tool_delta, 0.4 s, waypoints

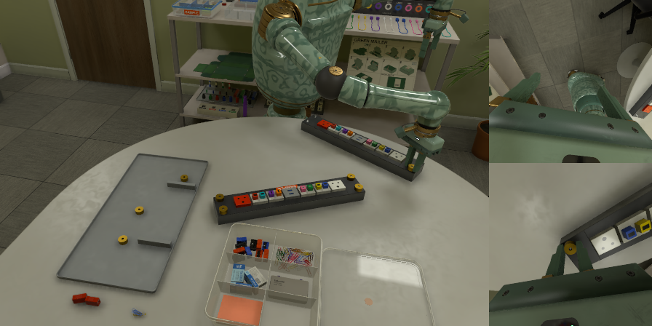R 532 712 931, -1 100 0, -44 0 90, 22. L 718 530 1430, 0 100 0, -66 0 -75, 110. Base. Camera 763, 1 61 80, 100 -1 0

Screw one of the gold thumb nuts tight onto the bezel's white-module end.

R500501500500499579492 L500500500 B500500500
